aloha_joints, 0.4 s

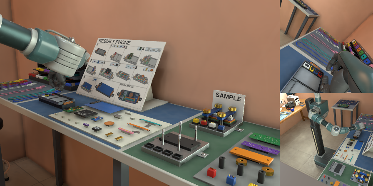R joints 65 8 -77 61 107 -51 -59, 559 189 47, -4 26 -97, -5 96 26, 6, tips 17 32 106, 18 62 108, 6 43 73, -10 41 65, -22 40 58. Torso joints 685. Base. Camera -48 -876 332, 72 65 -25, 68 -74 1
[1.126, 0.148, -1.344, 1.069, 1.873, -0.897, -1.032, 0.06, 0.017, 0.032, 0.106, 0.018, 0.062, 0.108, 0.006, 0.043, 0.073, -0.010, 0.041, 0.065, -0.022, 0.040, 0.058, 0.685, 0.000, 0.000, 0.000]

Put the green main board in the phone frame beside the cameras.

[1.175, 0.315, -1.415, 1.276, 1.833, -0.895, -0.904, 0.25, 0.016, 0.020, 0.106, 0.017, 0.074, 0.107, 0.006, 0.044, 0.075, -0.010, 0.040, 0.065, -0.021, 0.039, 0.059, 0.685, 0.000, 0.000, 0.000]
